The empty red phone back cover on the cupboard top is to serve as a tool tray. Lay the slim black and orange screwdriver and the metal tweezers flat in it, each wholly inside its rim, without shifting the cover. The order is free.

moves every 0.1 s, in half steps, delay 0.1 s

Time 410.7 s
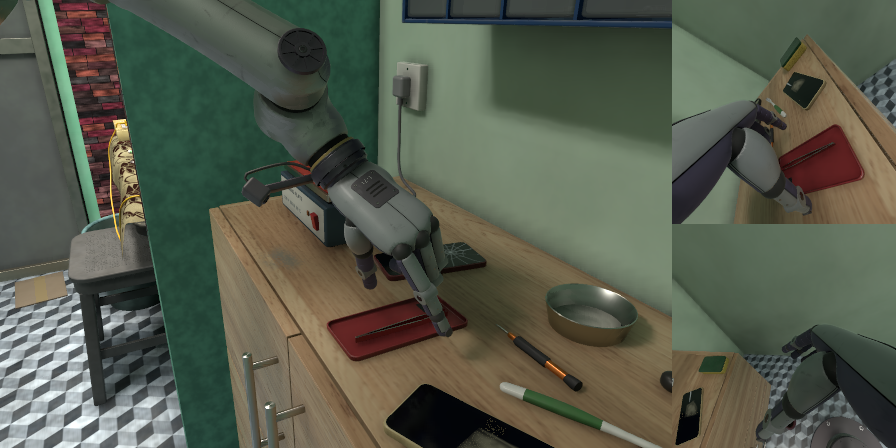C523 R460520279550577539524531408105t516488636i528615637m506616638r482616634 L519571371529594515438507578071t517512636i528386638m505464598r489469588

hold
L515494494499500497500t500490501i500506501
L528488490498500495500t500485501i499511501
L535486487495490497500t500486500i499513500
L536486488489480503500t500489500i499511500
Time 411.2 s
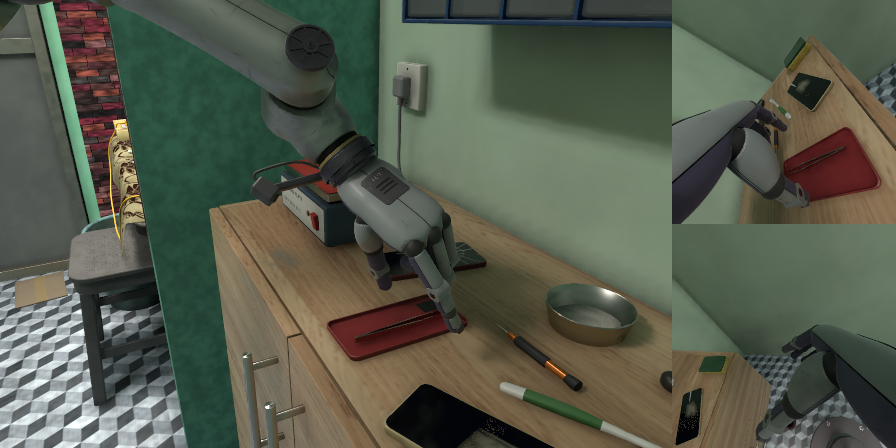C523 R460520279550577539524531408105t516488636i528615637m505616638r482616634 L524569369531594514436510576052t517499637i527396639m506464598r489469588

L534488489484474507500t499488500i499510500
L529494493482470508500t500486500i499512500
L525494496482468508500t500487500i499511500
L524494495483468511500t500490500i499510500
L522496494483468511500t500491500i499511500
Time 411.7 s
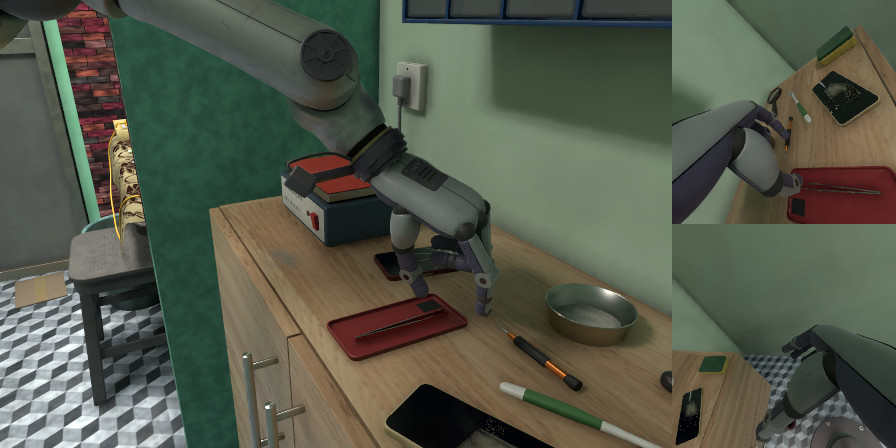C523 R460520279550577539524531408105t516488636i528615637m506616638r482616634 L531567367519598505417513554027t517481637i526412639m506464598r489469588

L521496496481468510500t500492500i499512500
L520498497483468511500t500492500i499513500
L520498497483468511500t500491500i499507500
L518500496483468511500t500497500i499506500
L519500499483468509500t500496500
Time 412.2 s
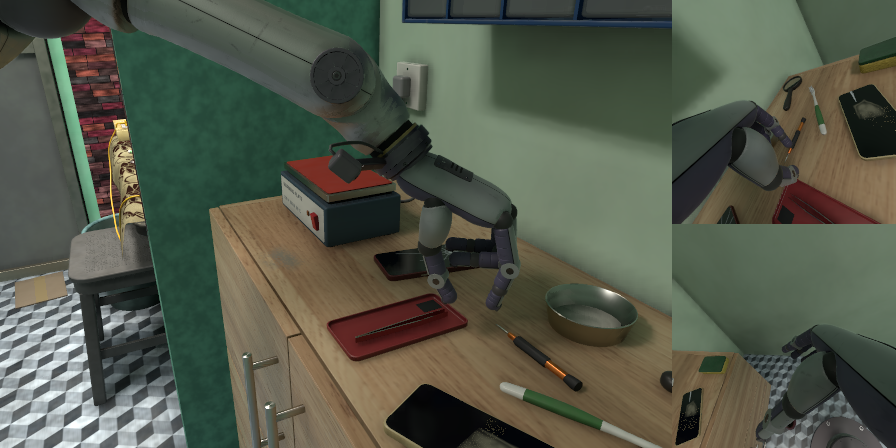C523 R460520279550577539524531408105t516488636i528615637m506616638r482616634 L536567365509599493404510524008t517470637i524427639m505464598r489469588

L517500498485466510500t500499499i500505499
L517500498485466510500t500493498i499508497m500501497r500501497
L518502496485466510500t500499500i500502500m500499500r500501500
L517502498486466508500i500498501m500500501r500500501
L516504495486464508500r500500502
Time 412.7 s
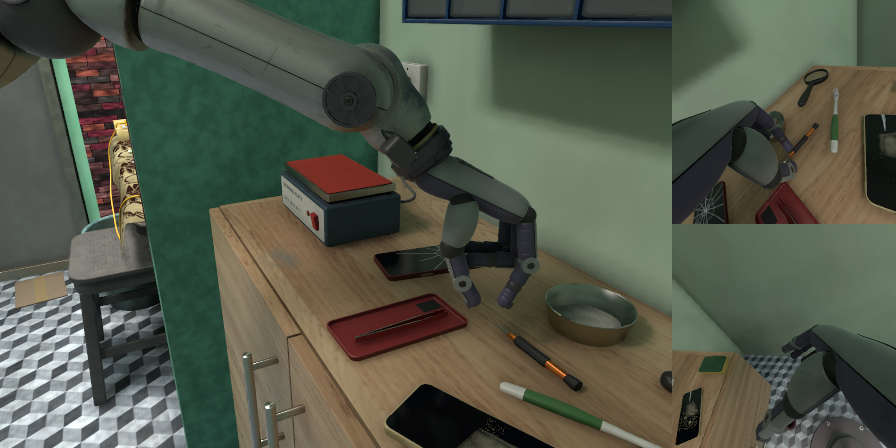C523 R460520279550577539524531408105t516488636i528615637m505616638r482616634 L540567364504598481400502492003t517467636i524432638m505464598r489470588

L515504497489464508500m500500501
L516506495489464508500i500499500
L515506494490464506500
L515508494491462504500
L515510494494462503500
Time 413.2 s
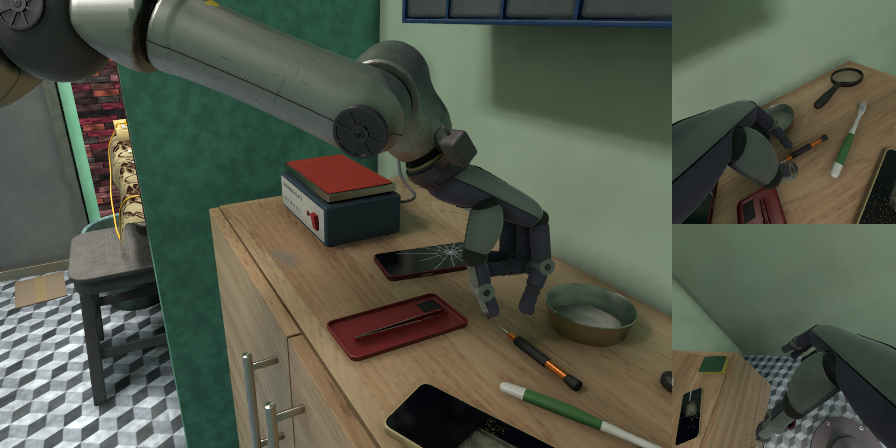C523 R460520279550577539524531408105t516488636i528615637m505616638r482616634 L544568362506596472409494459005t517468637i524430638m506464599r489470589

L515512494494462503500
L515512494495462502500
L515514494496464500500
L513514493497468498500
L510512494498476499500
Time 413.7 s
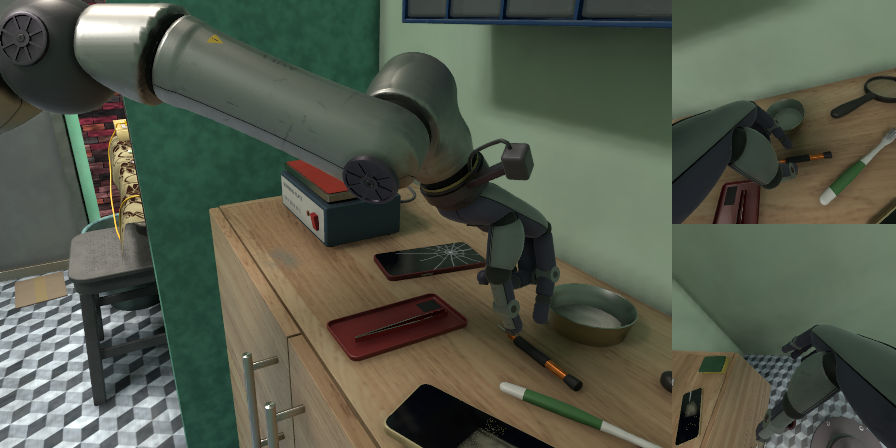C523 R460520279550577539524531408105t516488636i528615637m506616638r482616634 L548572361514595471428490432005t517468637i524430638m505464599r489470589

L507508495499484497500
L504506497
L500502500500498500500
hold
hold
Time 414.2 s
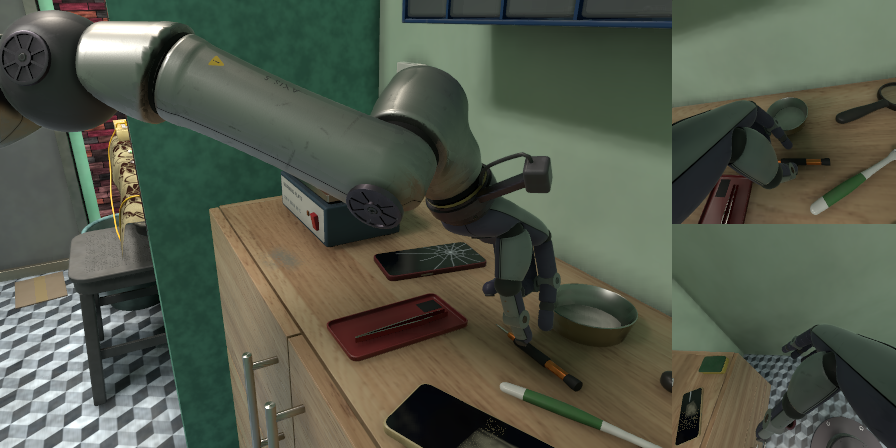C523 R460520279550577539524531408105t516488636i528615637m505616638r482616634 L549573360517594472433490427005t517468637i524430638m506464599r489470589

hold
L501504498
L502508497
L503510495
L503508495
L502508492500502500500
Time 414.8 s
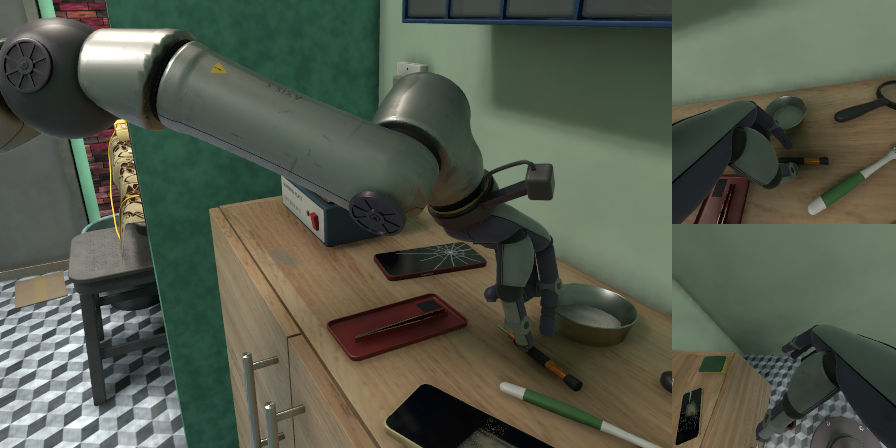C523 R460520279550577539524531408105t516488636i528615637m506616638r482616634 L550575359517594472433490427005t517468637i524430638m506464599r489470589

L503506495
L502508497
L502508497
L501510498
L500510500
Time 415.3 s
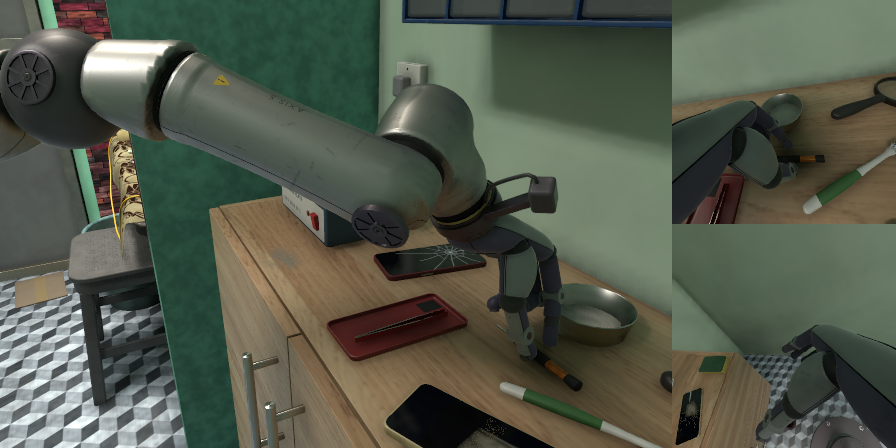C523 R460520279550577539524531408105t516488636i528615637m506616638r482616634 L550577358517594472432490427005t517468637i524430638m506464599r489470589

L500510500
L500510500
L500510500
L500500500
hold
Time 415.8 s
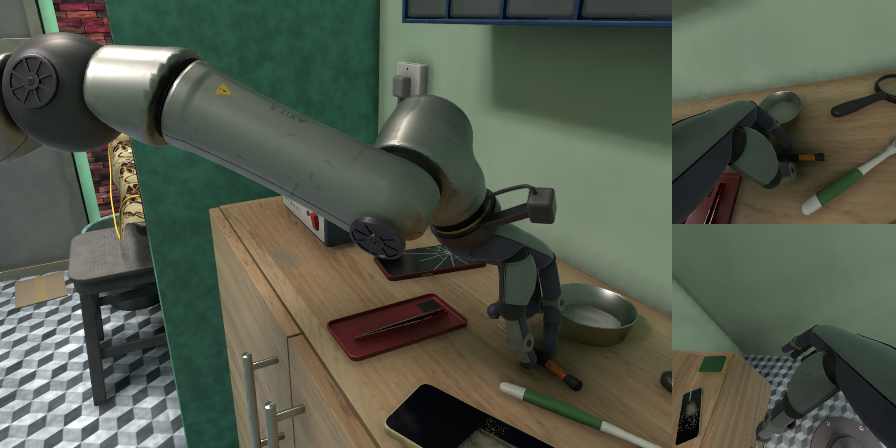C523 R460520279550577539524531408105t516488636i528615637m506616638r482616634 L550579358517594472432490427005t517468637i524431638m506464599r489470589

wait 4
Lt500499500i500501500
Lt500495500i499506500
hold
Lt500495500i500506500
Lt500495500i500506500
Lt500495500i500506500
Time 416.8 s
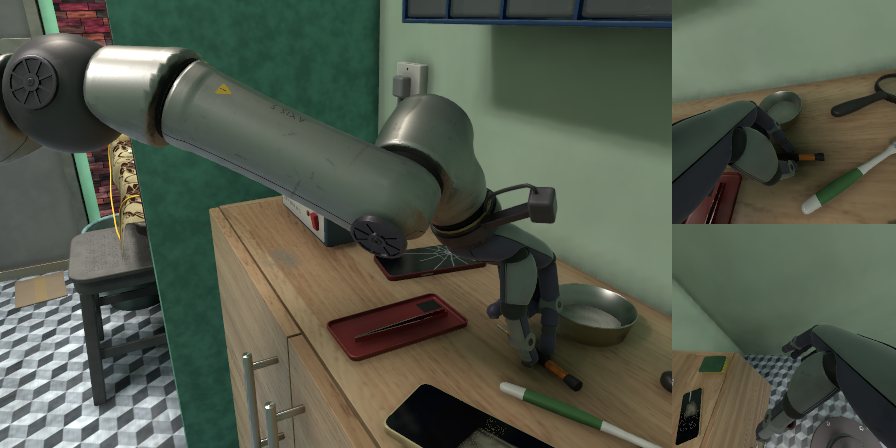C523 R460520279550577539524531408105t516488636i528615637m506616638r482616634 L550579358517594472432490427000t517464637i523437638m505463599r489470589

Lt500495500i500506500
Lt500496499i500503499m500501499r500500499
L500502500t500492497i499506497m500502495r500501496
Lr500502495
Lt500490497i499508497m500502495r500502495
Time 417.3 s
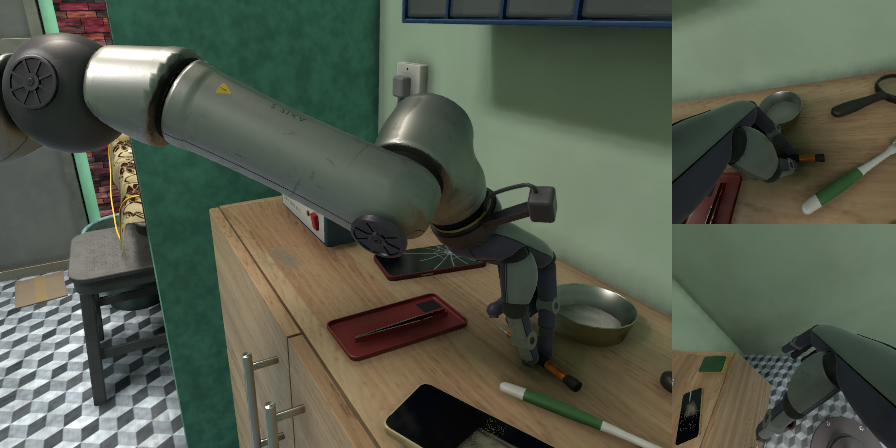C523 R460520279550577539524531408105t516488636i528615637m505616638r482616634 L550579358517594472432490427000t517462637i523440638m505464598r489470587

L500502500m500502495r500501495
Lm500502495r500501495
L500504500m500502495r500501495
Lm500502495r500501495
hold
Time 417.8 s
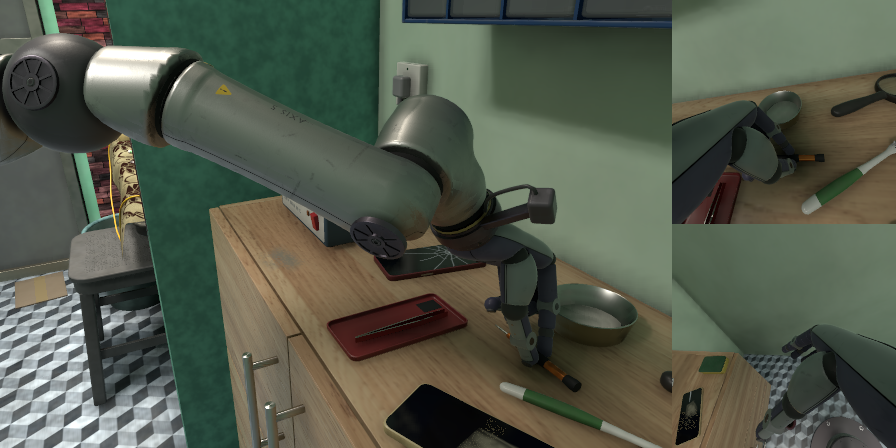C523 R460520279550577539524531408105t516488636i528615637m505616638r482616634 L550579358517594472432490427000t516462637i523441638m506465593r489472579

Lm500502495r500500497
hold
Lm500502495r500499498
hold
L497496501t501490498m500501495
L497484501
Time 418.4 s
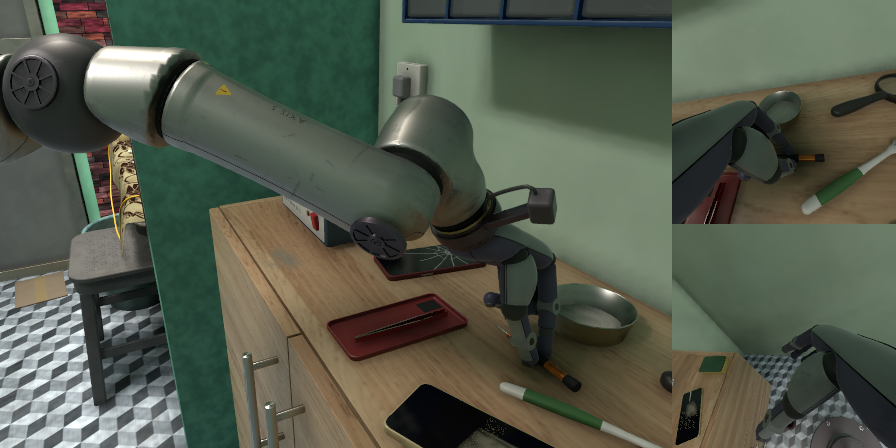C523 R460520279550577539524531408105t516488636i528615637m506616638r482616634 L550578358517594472432490427000t516462637i523441638m506467588r489472574

L494472503500506500500m500501495r500500499
L486462508498512499500t501491498i499506499m500501497
L479462513497520498500t501493498i500504499m500501499r500500502
L477472512495528497500m500500501r500500503
L476480514496534495500i500505498r500500504
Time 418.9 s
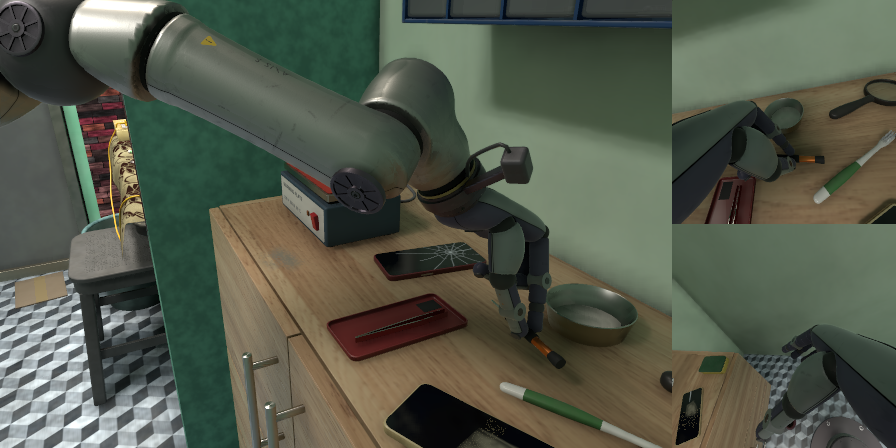C523 R460520279550577539524531408105t516488636i528615637m506616638r482616634 L546570360514594467422490438000t517460637i523441639m505467586r489472575

L473486515497536496500m500500502
L473490515500536496500
L472492514504536493500
L470494513507534495500
L471496511509534496500
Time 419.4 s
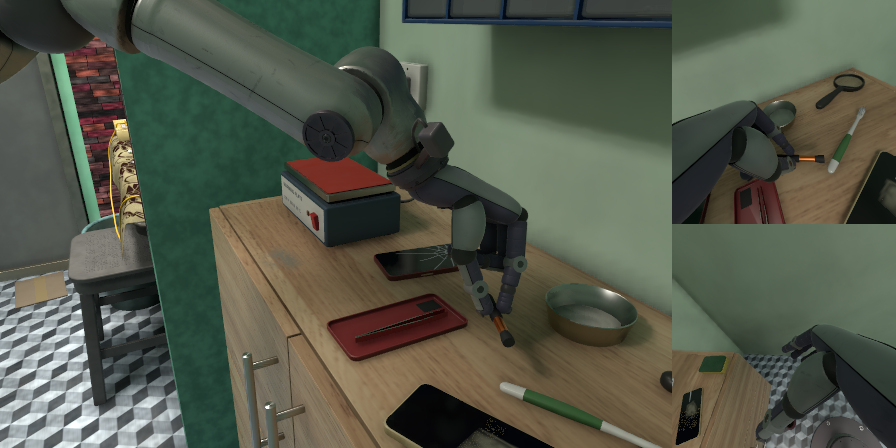C523 R460520279550577539524531408105t516488636i528615637m506616638r482616634 L539568364507594466406495467000t517460637i523441639m506467587r489472578

L474498511511534497500
L473500512513534501500
L473498512512534502500
L474498511511534504500
L475500509510534506500
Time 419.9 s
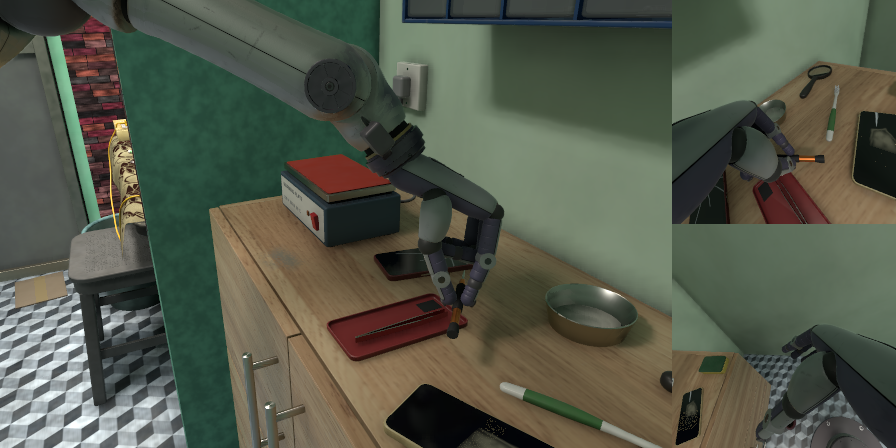C523 R460520279550577539524531408105t516488636i528615637m505616638r482616634 L531567368498597476400497497000t517460637i523441639m505467587r489472578

L476500510508536507500
L476502510505536507500
L478502511503536506500
L478502511499536506500
L478502511495536504500
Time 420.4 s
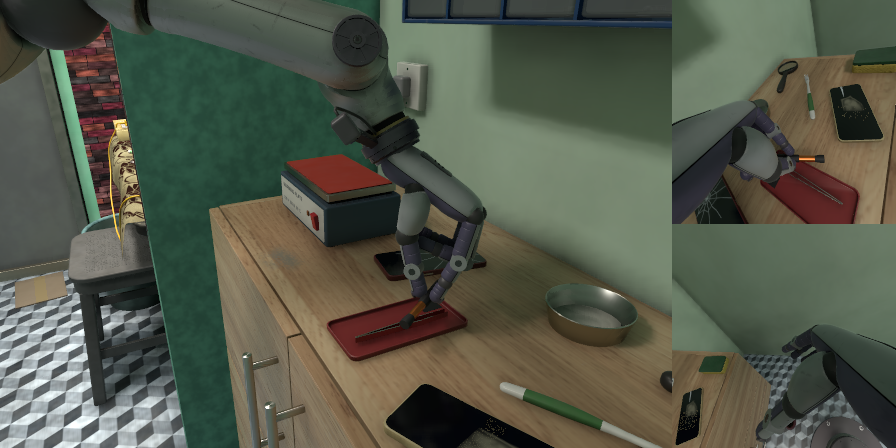C523 R460520279550577539524531408105t516488636i528615637m506616638r482616634 L524567371486597482405491530000t517460637i523441639m505467587r489472578

L475506511494536503500
L475506511492536502500
L475510511492534502500
L474514513491528504500
L474520513494518506500
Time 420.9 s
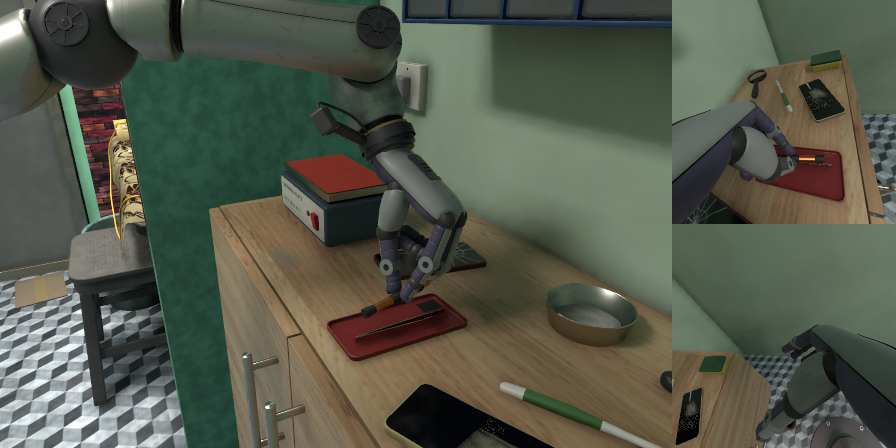C523 R460520279550577539524531408105t516488636i528615637m506616638r482616634 L517570374478596482419492558000t517460637i523441639m505467587r489472578

L477524512496506507500
L484518507498500508500
L494510503
hold
hold
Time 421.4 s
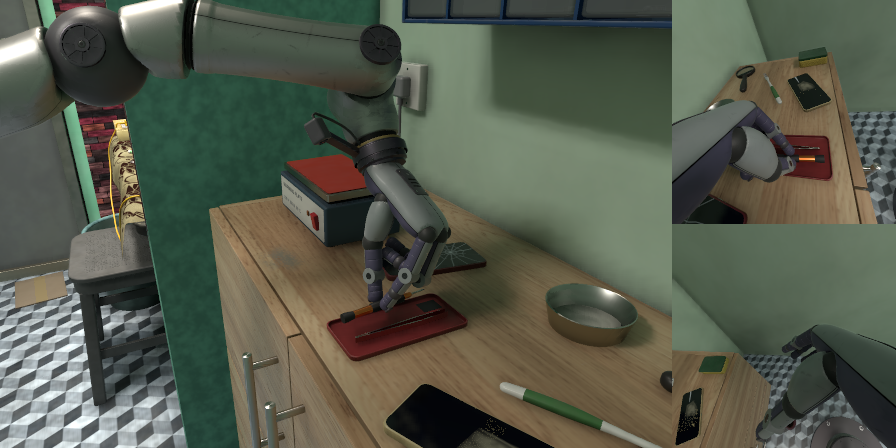C523 R460520279550577539524531408105t516488636i528615637m505616638r482616634 L513574376473594481421490561000t517460637i523441639m505467587r489472578

hold
L502500501500502500500
L506502501501502498500
L509504500501502498500
L507504499
L503508499500502500500
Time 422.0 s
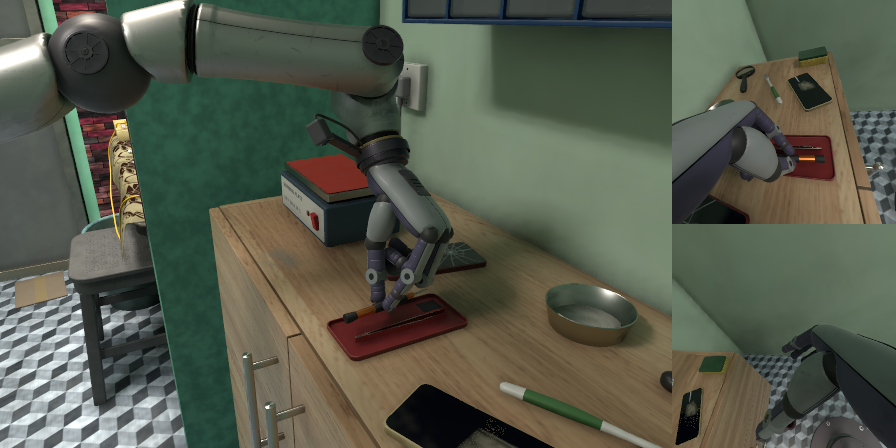C523 R460520279550577539524531408105t516488636i528615637m505616638r482616634 L515574376473595481422490562000t517460637i523441639m506467587r489472578

L502510501
L502510501
L500510500
L500510500
L500510500
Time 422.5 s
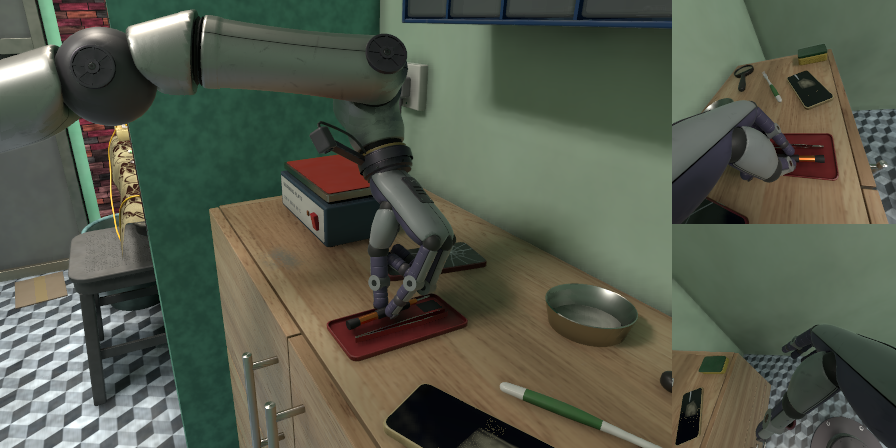C523 R460520279550577539524531408105t516488636i528615637m505616638r482616634 L515577376473595482422490562000t517460637i523441639m506467587r489472578

L500508500
L500508500
L500500500
hold
hold
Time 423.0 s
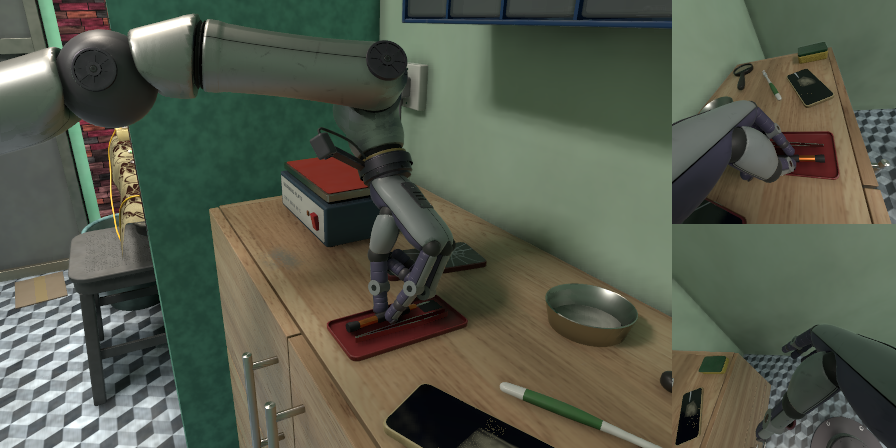C523 R460520279550577539524531408105t516488636i528615637m506616638r482616634 L515577376473595482422490562000t517461637i523442638m506467587r489472578

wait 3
Lt500497499i500502499
Lt500499500i500501500m500500501
Lt500501500i500499500m500499500
Lt500502500i500498500m500500499
Lt500502500i500497500m500501500
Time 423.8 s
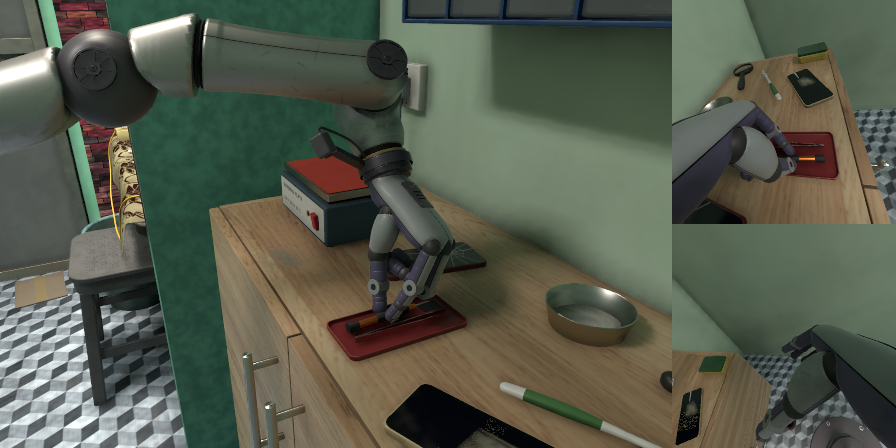C523 R460520279550577539524531408105t516488636i528615637m505616638r482616634 L515577376473595482422490562000t517462637i523440639m505466587r489472578

Lt500503500i500497500m500501500
hold
Lt499500500i500497500m500499504r500499504
Lt499498500m500497506r500499507
Li500499500m500497506r500498508
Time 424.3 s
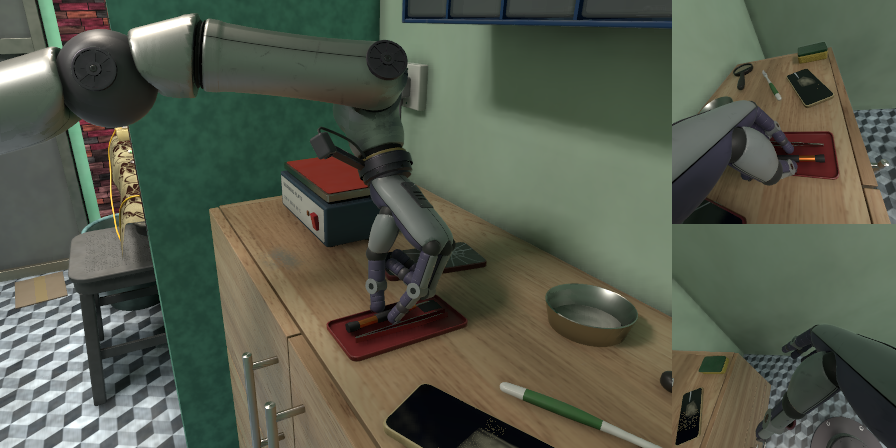C523 R460520279550577539524531408105t516488636i528615637m505616638r482616634 L515578376473595482422490562000t517464637i524436639m505466590r489471581

L500494500m500497505r500498506
L500482500t500498499r500499504
L498464503m500499503
L494446510
L486432522498494499500m500500502
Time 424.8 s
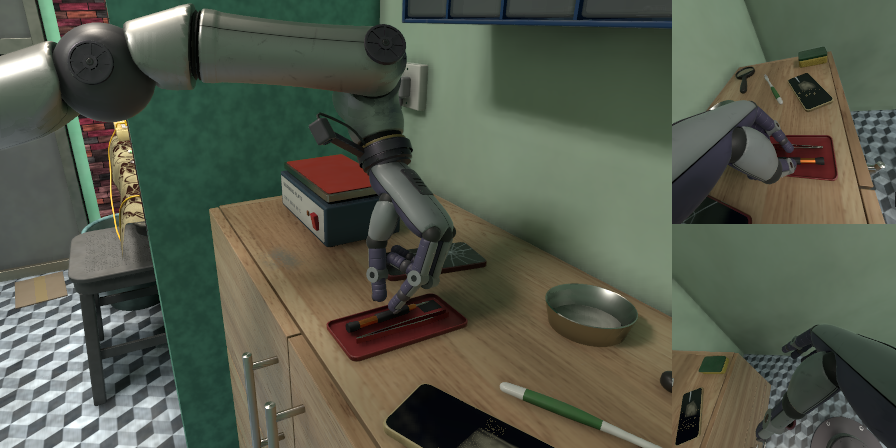C523 R460520279550577539524531408105t516488636i528615637m505616638r482616634 L514570377473595482422490562000t517461637i524436639m505464594r489470588

L473428540497484496500m500500502
L461430558497476494500m500500502
L455442564495470493500m500500502
L452452570495466493500m500500502
L450458573495464493500m500500502
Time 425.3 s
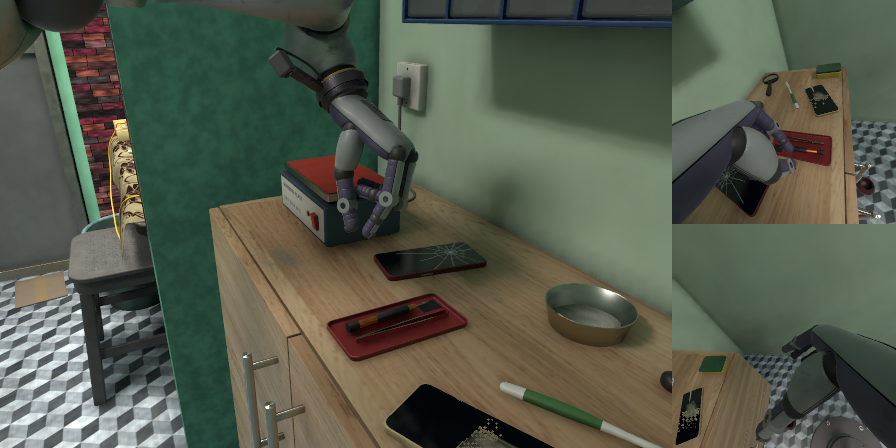C523 R460520279550577539524531408105t516488636i528615637m505616638r482616634 L505553391484595473410497543000t517462637i524436639m505464596r489470588

L451462571495466493500m500500502
L453468568497472494500m500500502
L461476558497478496500
L470484545497486496500
L483490527498494499500
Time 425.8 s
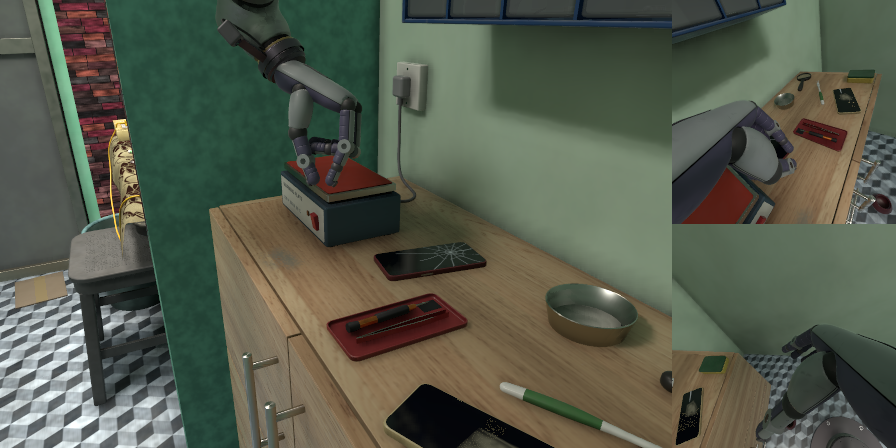C523 R460520279550577539524531408105t516488636i528615637m506616638r482616634 L495546408497594467402504520000t517462637i524436639m506464597r489470588

L491496511500498500500
hold
hold
hold
Lt499505500i500495499m500500501
Lt499510500i501490499
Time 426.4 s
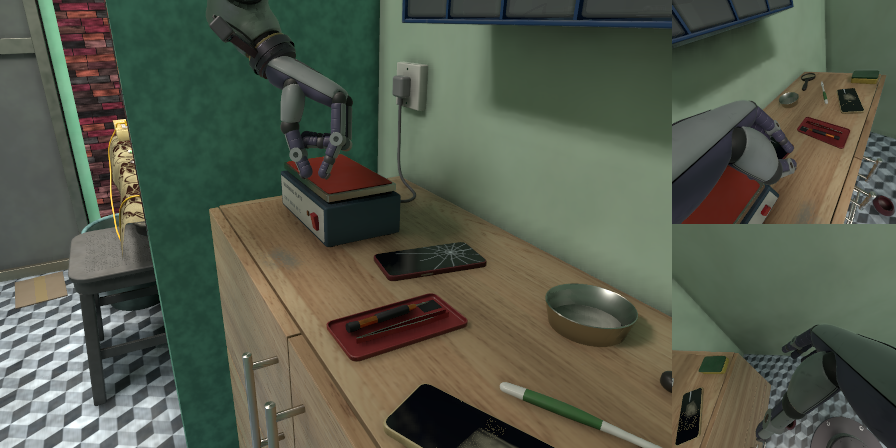C523 R460520279550577539524531408105t516488636i528615637m505616638r482616634 L493545409497594467402504519000t517462637i524436639m506464598r489470588

Lt499515500i501485500
Lt500513500i501487500
Lt500509500
hold
hold
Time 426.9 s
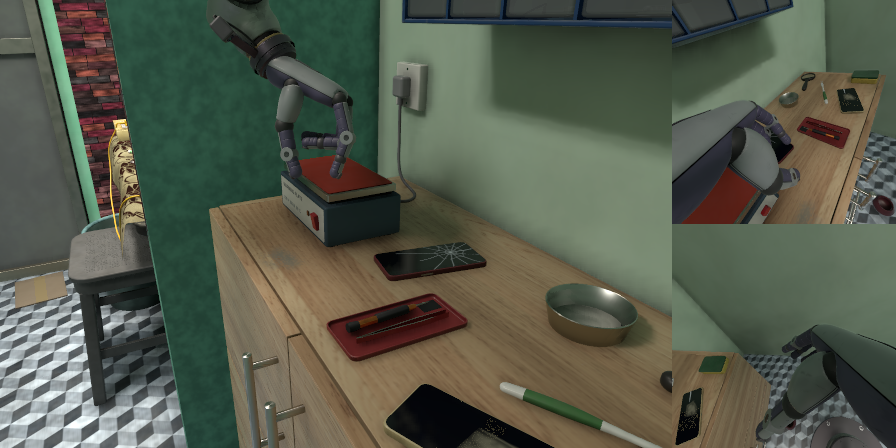C523 R460520279550577539524531408105t516488636i528615637m505616638r482616634 L494545409497594467402504519020t516478637i525420638m505464598r489470588

Li500499500
hold
hold
hold
hold
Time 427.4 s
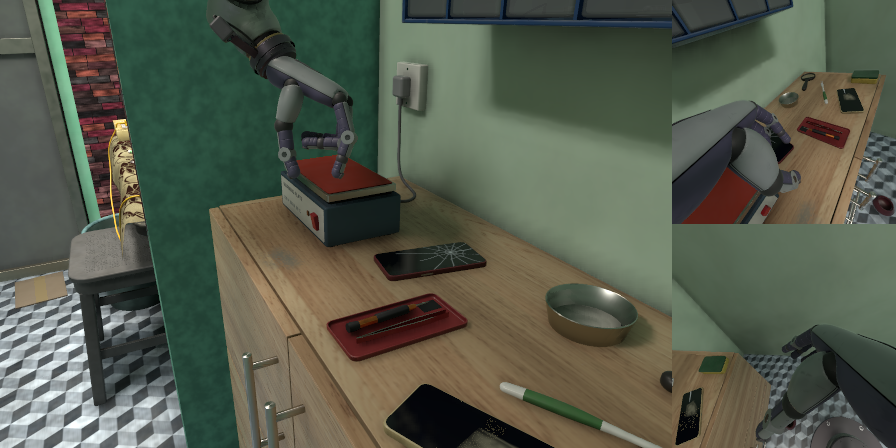C523 R460520279550577539524531408105t516488636i528615637m505616638r482616634 L494545409497594467402504519022t516479637i525419638m505464598r489470588

hold
hold
hold
hold
hold
